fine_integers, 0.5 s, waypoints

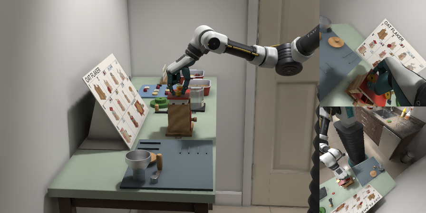R 495 -466 172, -1 0 -100, 100 -5 -1, 9, tips 14 30 124, 15 63 125, 7 45 63, -10 42 56, -22 41 51. Base. Camera 728 986 609, -10 -94 -32, -99 12 -4
49543,-46574,17205,-22708,-21632,38,878,1391,3031,12360,1542,6349,12535,655,4469,6276,-1011,4250,5595,-2175,4143,5102,0,0,0

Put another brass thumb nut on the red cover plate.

49546,-46586,17132,-30601,-6898,80,0,1629,4623,11915,1744,4639,12007,653,4473,6269,-1060,4206,5642,-2100,4056,5168,-11,-6,-1
